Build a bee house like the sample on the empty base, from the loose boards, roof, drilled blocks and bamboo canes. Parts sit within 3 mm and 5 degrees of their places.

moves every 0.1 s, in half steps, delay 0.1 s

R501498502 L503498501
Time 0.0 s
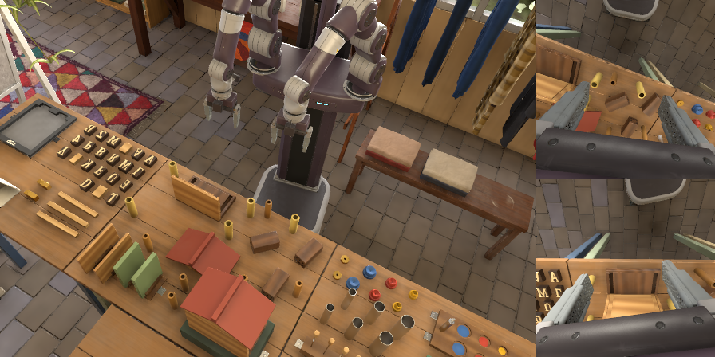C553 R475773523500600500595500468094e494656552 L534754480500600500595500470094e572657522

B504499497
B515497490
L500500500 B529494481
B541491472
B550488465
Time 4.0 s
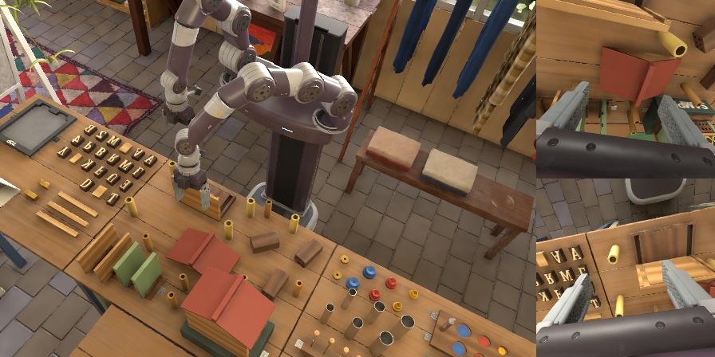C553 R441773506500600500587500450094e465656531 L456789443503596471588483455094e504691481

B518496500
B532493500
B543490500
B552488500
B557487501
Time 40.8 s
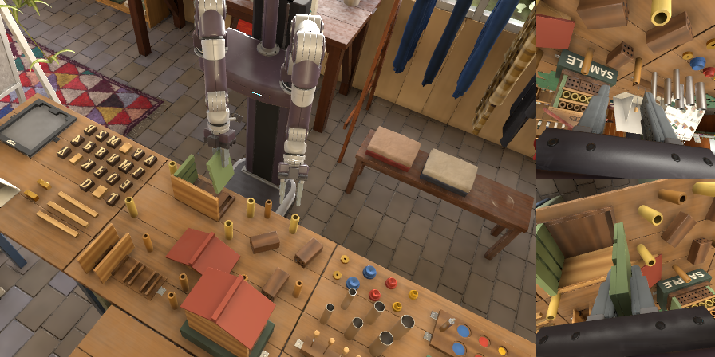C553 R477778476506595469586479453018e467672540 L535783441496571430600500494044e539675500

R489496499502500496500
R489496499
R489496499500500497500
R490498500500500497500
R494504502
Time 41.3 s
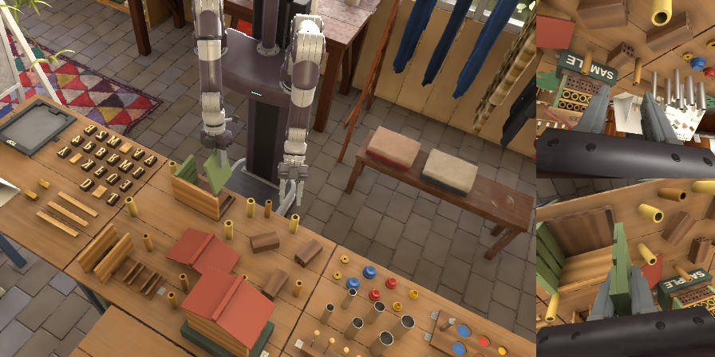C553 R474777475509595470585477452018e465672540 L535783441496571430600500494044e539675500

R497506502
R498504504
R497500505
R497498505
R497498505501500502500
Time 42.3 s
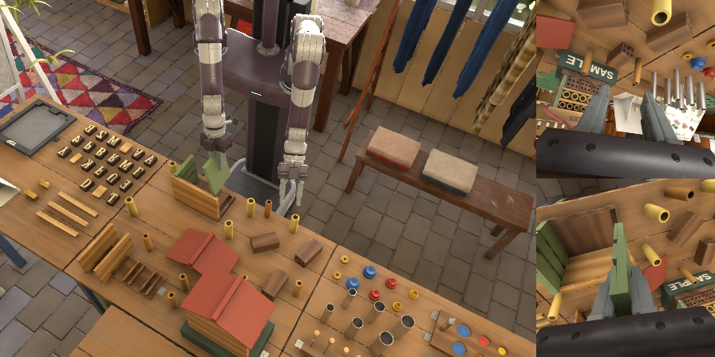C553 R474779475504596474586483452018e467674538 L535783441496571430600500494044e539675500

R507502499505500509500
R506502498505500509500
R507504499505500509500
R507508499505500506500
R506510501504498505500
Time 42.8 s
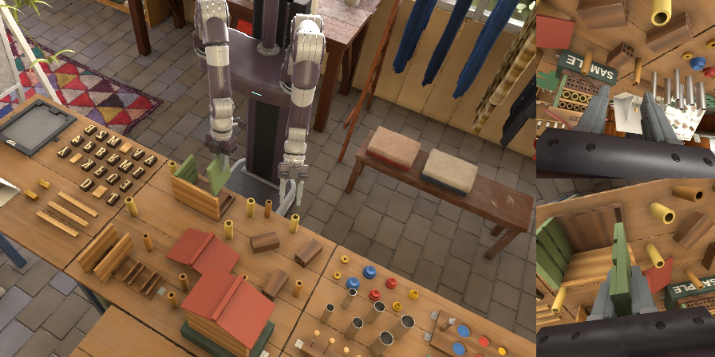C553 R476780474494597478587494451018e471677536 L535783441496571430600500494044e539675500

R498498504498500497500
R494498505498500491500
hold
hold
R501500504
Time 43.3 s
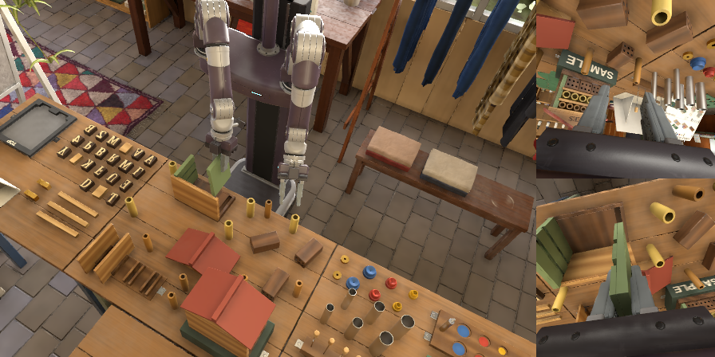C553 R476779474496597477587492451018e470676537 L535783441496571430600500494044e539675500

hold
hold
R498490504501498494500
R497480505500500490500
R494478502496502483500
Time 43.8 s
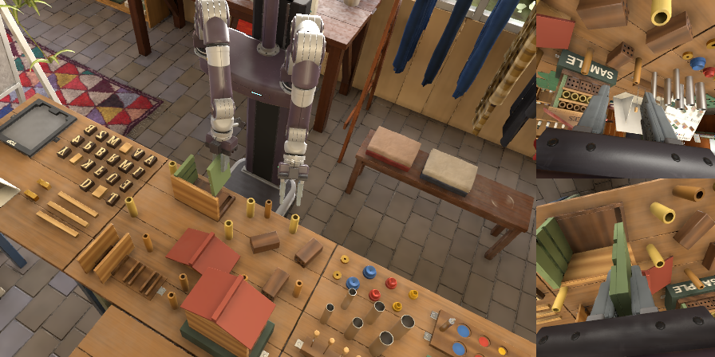C553 R476779474498597477587491452018e469675538 L535783441496571430600500494044e539675500

R490484500495504478500
R491492502496504483500
hold
hold
hold
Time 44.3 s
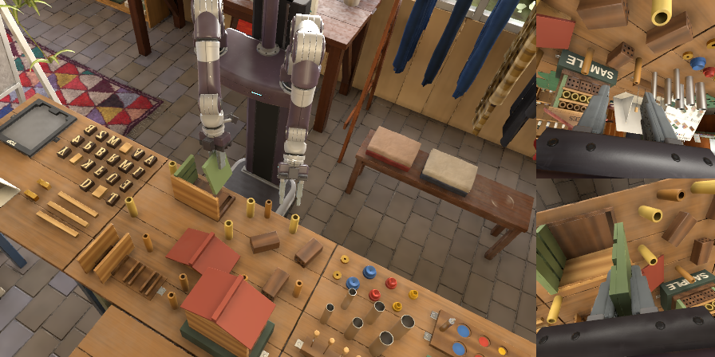C553 R474776474509596475584479450018e465673539 L535783441496571430600500494044e539675501

R499498498
R496498495501500502500
R495500494
R494500492
R495502494500502500500
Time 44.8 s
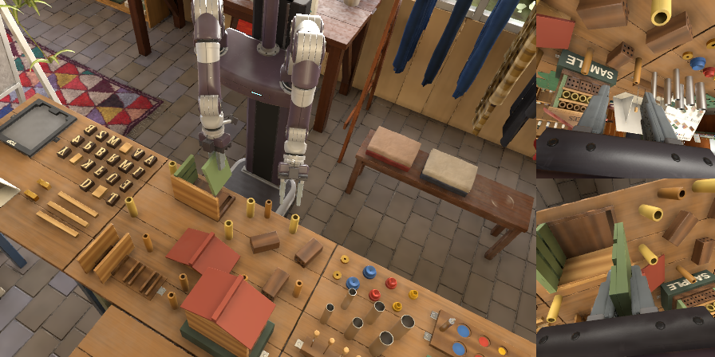C553 R474777472509597476584480450018e465675537 L535783441496571430600500494044e539675501

R496504498
R498506501
R498504504
hold
R497498505
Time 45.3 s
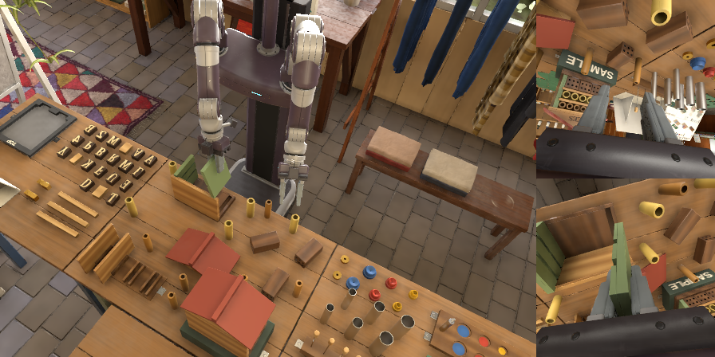C553 R473778471508597476584480449018e465676536 L535783441496571430600500494044e539675501

R495498507
R498500504502500503500
R501500502502500506500
R506500501503498508500
R507500499505498509500
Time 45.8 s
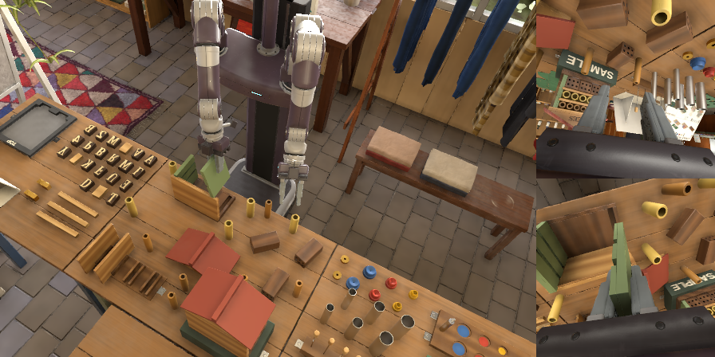C553 R473779471506597477584483449018e466677536 L535783441496571430600500494044e539675501

R507500499505500509500
R509502498506500508500
R509504498506498508500
R507506499505498506500
R500498503500500500500
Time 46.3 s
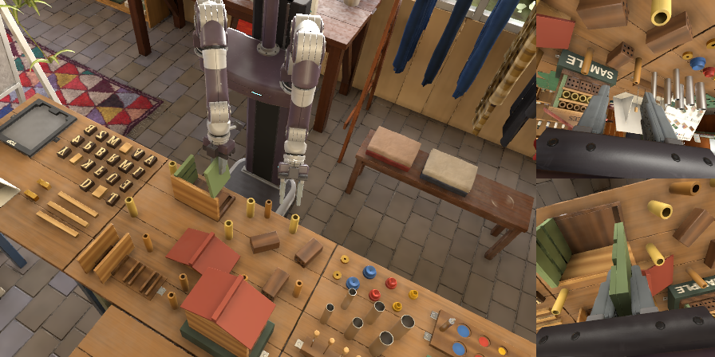C553 R475779470497598482586494449018e470679534 L535783441496571430600500494044e539675500

R495498504500500497500
R495498504
hold
hold
hold
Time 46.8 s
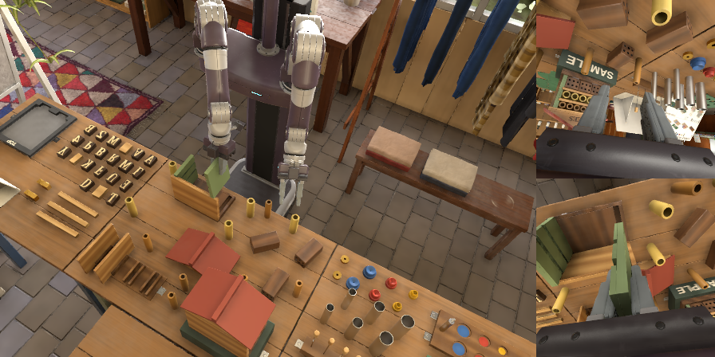C553 R475779470497598482586493449018e469679534 L535783441496571430600500494044e539675501

R497488505
R497480505499500496500
R495480504494502487500
R492486503491502479500
R491492505493502485500
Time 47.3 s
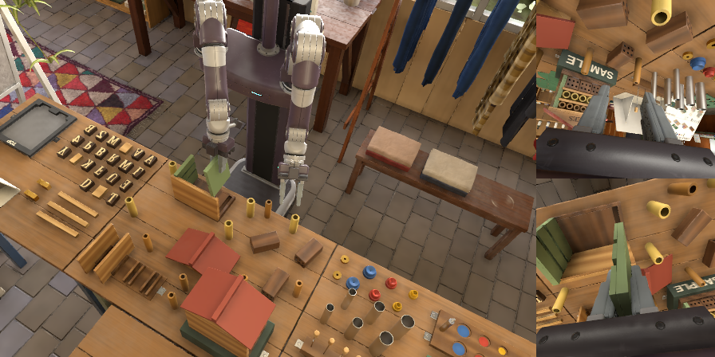C553 R474776471503598480585487448018e466676536 L535783441496571430600500494044e539675501

hold
R498498501
hold
hold
R501498507497500500500
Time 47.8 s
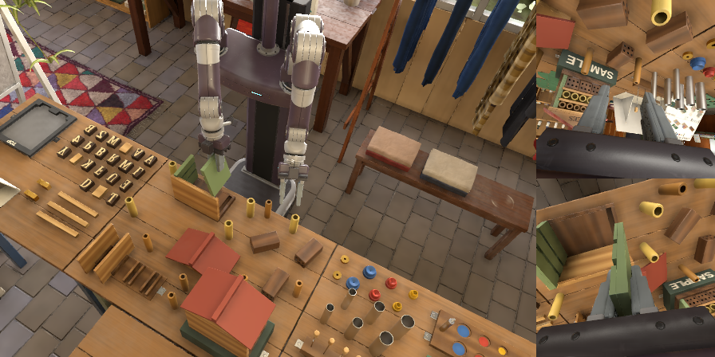C553 R473776471507597478584482448018e465675537 L535783441496571430600500494044e539675500

R502500512496500498500
R503502513496498498500
R503502513497498500500
R504502512497500500500
R502504509497500500500
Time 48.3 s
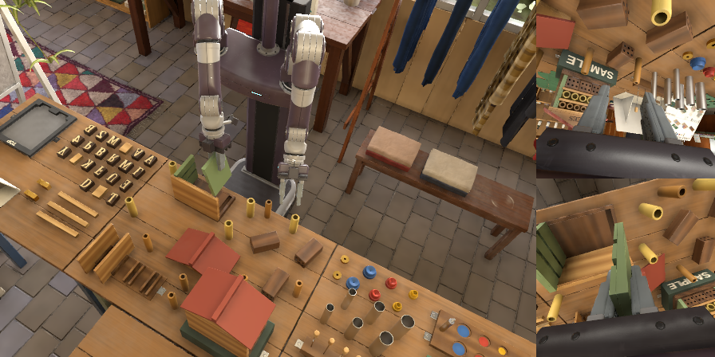C553 R474777473508597475584480450018e465674538 L535783441496571430600500494044e539675500

R499506506
R498506504
R498502504
R494498505
R492498506
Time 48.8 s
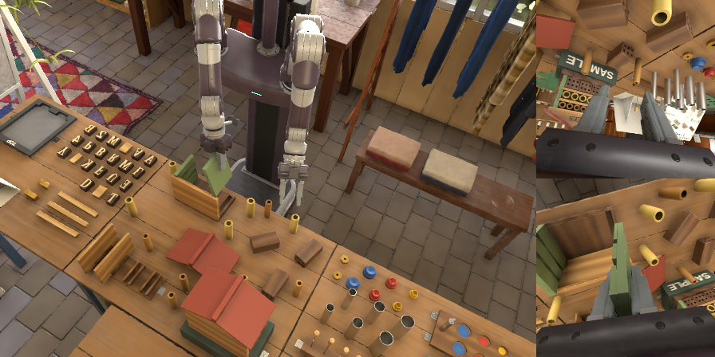C553 R474778473508596475584480450018e465674538 L535783441496571430600500494044e539675500

R497498505501500502500
R502500503502500506500
R507500499503500508500
R509500498503498508500
R509500498503498508500
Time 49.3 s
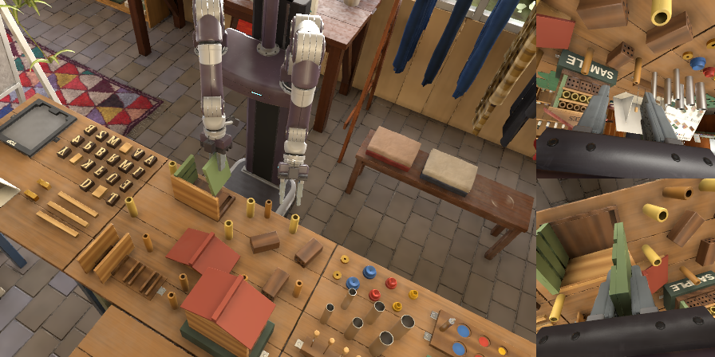C553 R475779473504597477585484449018e467676537 L535783441496571430600500494044e539675500

R507502499505500509500
R507502499505500509500
R507502499505500509500
R506502498503498508500
R506504498503498508500
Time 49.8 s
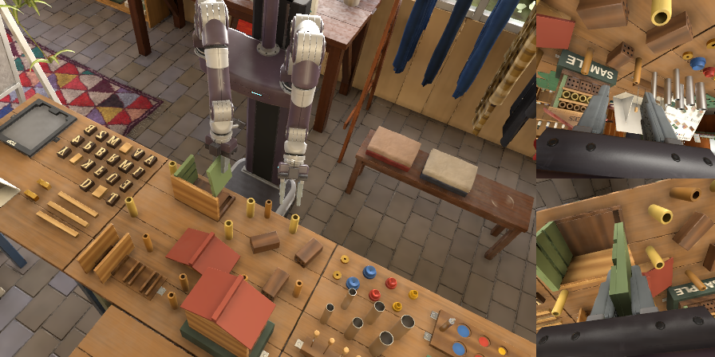C553 R476780472496598481586494449018e471679535 L535783441496571430600500494044e539675501

R504504499502500506500
R504502502
hold
hold
R500500503
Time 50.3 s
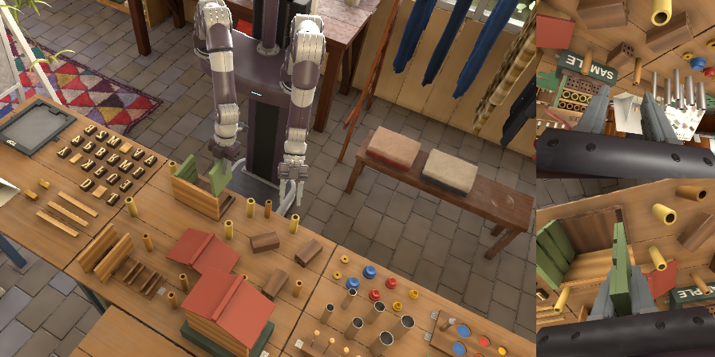C553 R477781472492598483586498449018e472680534 L535783441496571430600500494044e539675501

R502514503501498502500
R502534503502498503500
R504554505501498502500
R502570506
R503576508
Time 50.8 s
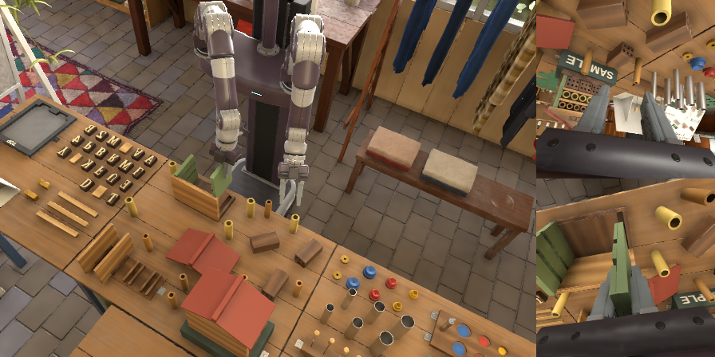C553 R478790472491598485587500450018e474687530 L535783441496571430600500494044e539675501

R502576509498500501500
R502564509
R502550509
R501526504
hold
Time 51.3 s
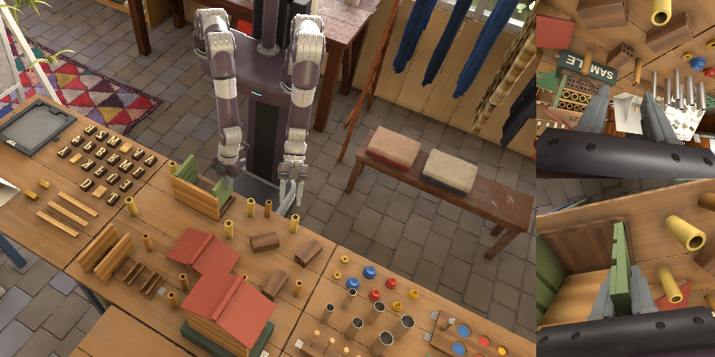C553 R479807473490598484587500450018e475698527 L535783441496571430600500494044e539675501

hold
hold
R497498502497498500500
R491500502495496497500
R490502500495494497500
R494502502
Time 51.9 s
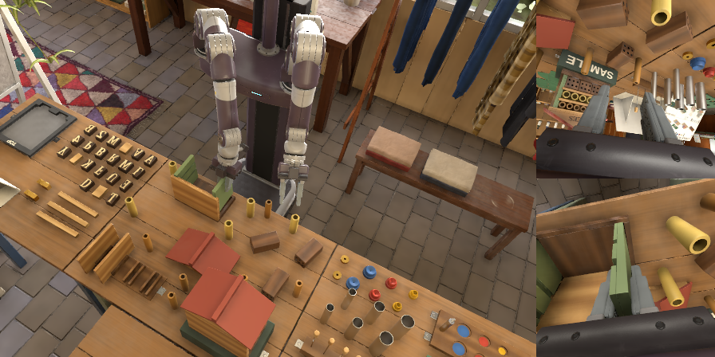C553 R478808473492598482588498453018e474698527 L535783441496571430600500494044e539675501

R497502502498502497500
R500500503499504496500
R500500503500506497500
R501500502500506497500
R501502502500506497500
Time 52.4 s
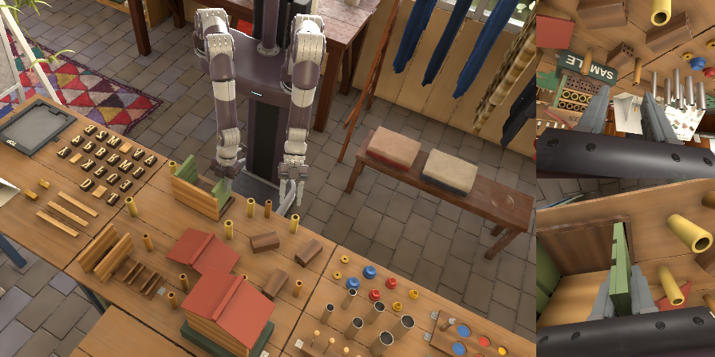C553 R478808472491598481587499451018e474698527 L535783441496571430600500494044e539675501

R501502502500506497500
R501502502500506497500
R501502502500506497500
hold
R498502504499500496500
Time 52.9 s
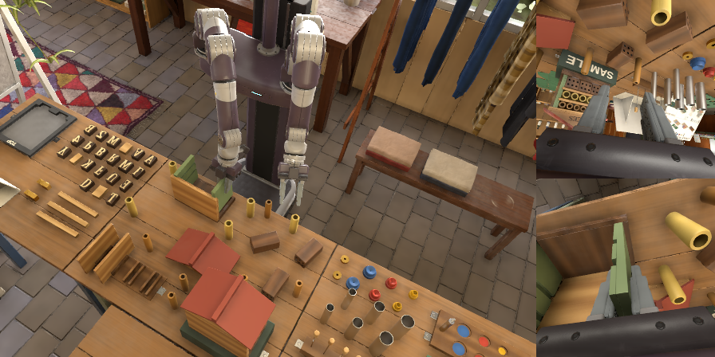C553 R478808472490598482585499448018e475699526 L535783441496571430600500494044e539675500

R497502505499496496500
R497504505499494496500
R498506507502496496500
R499508506
hold
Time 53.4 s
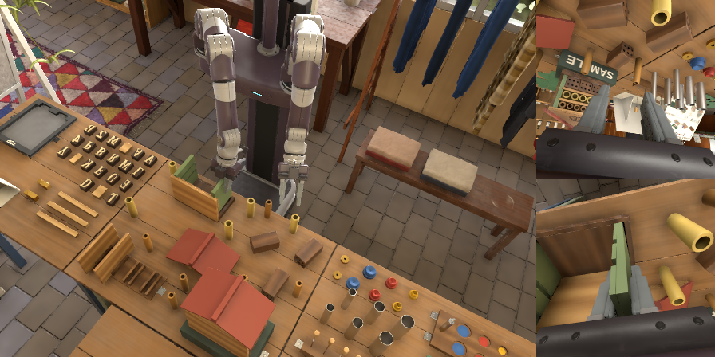C553 R478809473492598482587498451018e474699526 L535783441496571430600500494044e539675500

hold
R498498504
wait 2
R498506504
R498512504499500498526
R499512506
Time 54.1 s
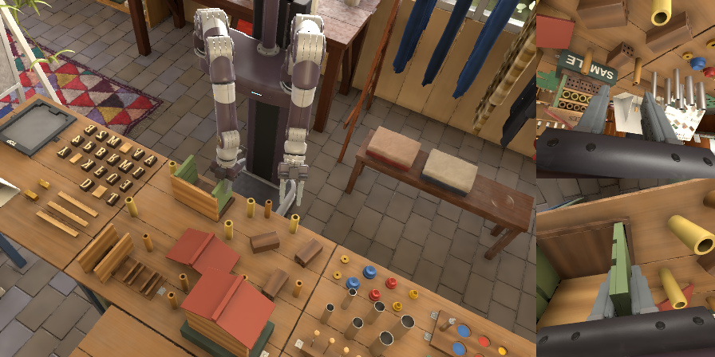C553 R478811473492598482587498451035e474700526 L535783441496571430600500494044e539675501

hold
hold
R501498502
hold
hold
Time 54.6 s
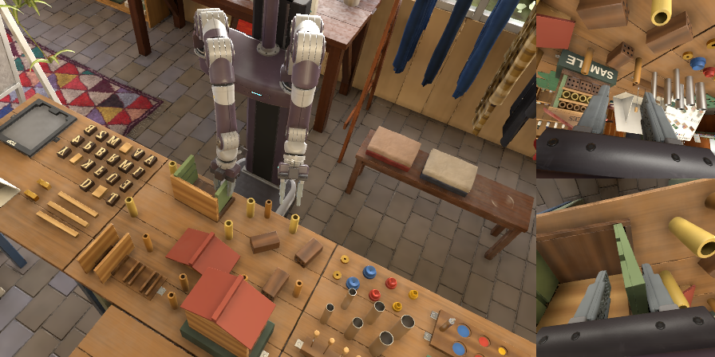C553 R478812473493598482587498451044e474701526 L535783441496571430600500494044e539675501

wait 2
R498474501 L500472503500500500530
R498446501 L500442503
R498420504 L500408503493500501500
R499410506 L498384501487502500500
R498418504 L499368498481506495500
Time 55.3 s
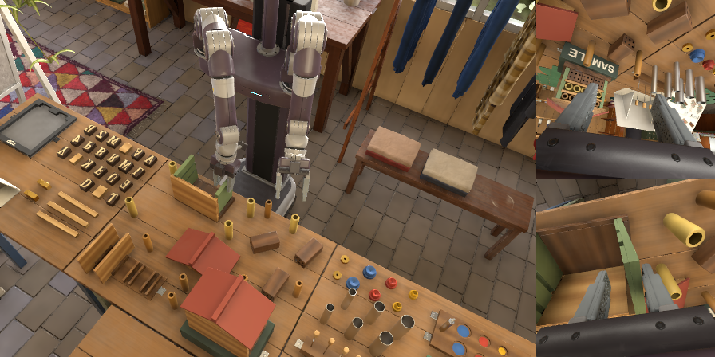C553 R478800473493598482587497451044e473690530 L535769441495569428600501494074e539663512

R498438504 L499368496479512486500
R500448503 L498380491483518478500
R499446508500500500500 L498396488489520473500
R496424521496500498500 L500426490494516477500
R493402533492500499500 L499452493498512481500
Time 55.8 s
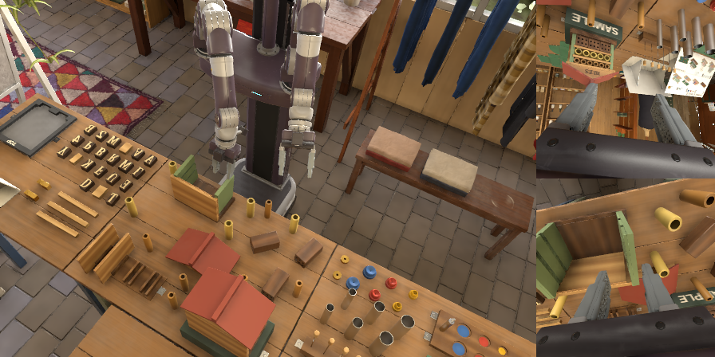C553 R477783474493598481587497451044e472678536 L535739439495559419597483482074e541651531

R485402542492502499500 L501464494503512482500
R478420543494504499500 L501476494511512481500
R478444533496504498500 L501510489526512484500
R479464525499504498500 L500554487544512488500
R470464529500506500500 L500594490557520485500
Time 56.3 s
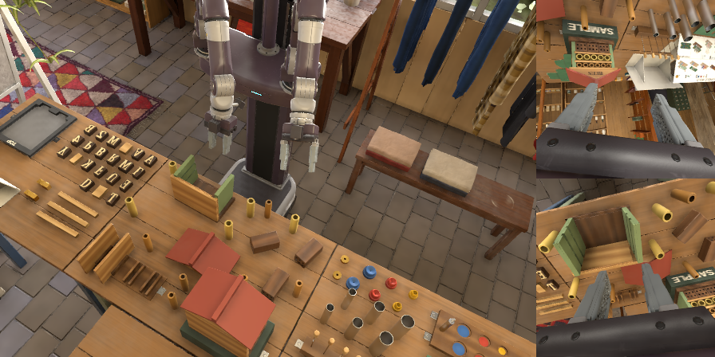C553 R473763483494597475586492450044e468663550 L536736436496570428591472468074e540651528

R454454545498510501500 L498618494563536483500
R432450562497516500500 L496622501553556480500
R413450577497520500500 L493620508542570482500
R402462583500520500500 L492606509527568489500
R397474579498516501500 L495588507517556496500
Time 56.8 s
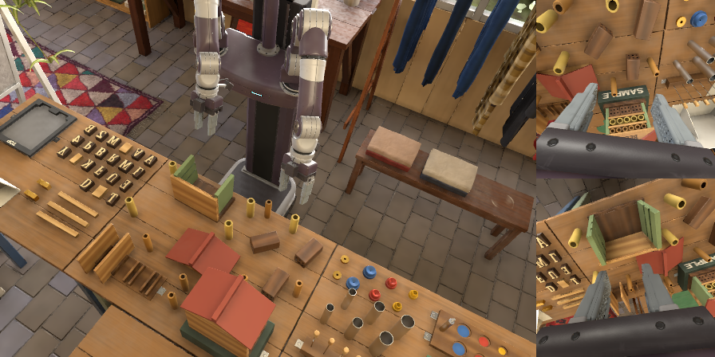C553 R457752497492596473579490440044e460652568 L535767435489595472561484423074e541667501

R392486573492504503500 L497564502510540500500
R390494570486492508500 L497546502506524501500
R387502567477496516500 L498540504503516500500
R385508561468508521500 L497548505506516501500
R379514560463522524500e482502525 L495574504510514503500
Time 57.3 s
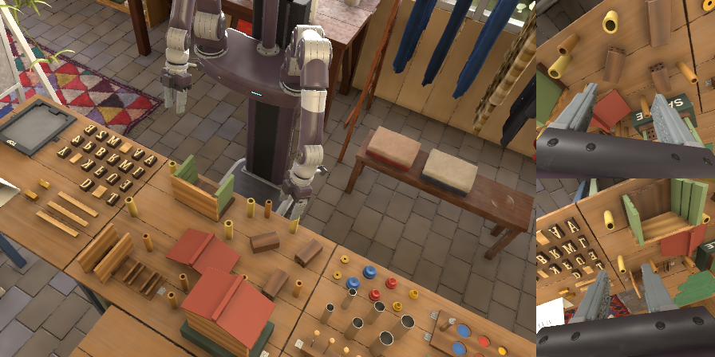C553 R430750515485590460579486440044e454648584 L534783435483597485536492407074e543678492

R374518560464530529500 L493604501512510503500
R367524560475524536500 L490620497510506503500
R369532561488516540500 L485618497
R376542556499514534500 L483594498500500500500
R382548551506516526500 L486566501
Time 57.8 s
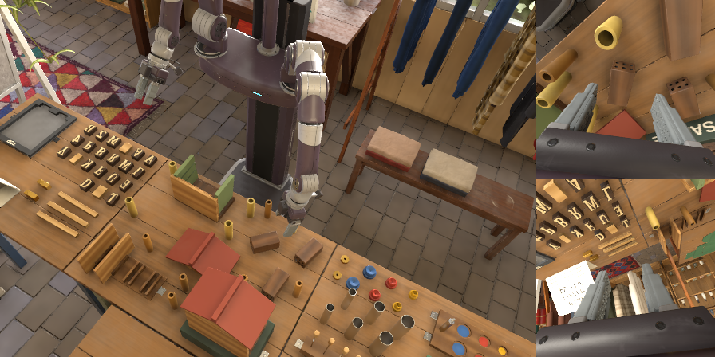C553 R399757529456572446571492430044e441654580 L531811434480598495529501404074e542701480

R396552542506520513500 L491532502
R417550533504520505500
R442538521503516500500 L501498502
R462528510503510500500 L501498502
R464536503503508500500
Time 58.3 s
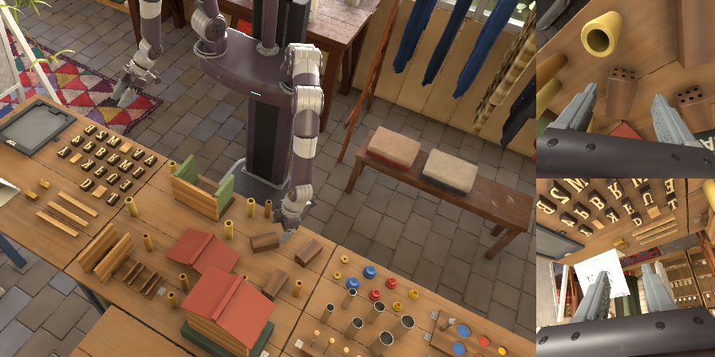C553 R377769536444570456561499421044e425663574 L530817434481598494529500404074e541705479

R458548498502508499500
R457552494
R464548490
R481528492500502500500
hold
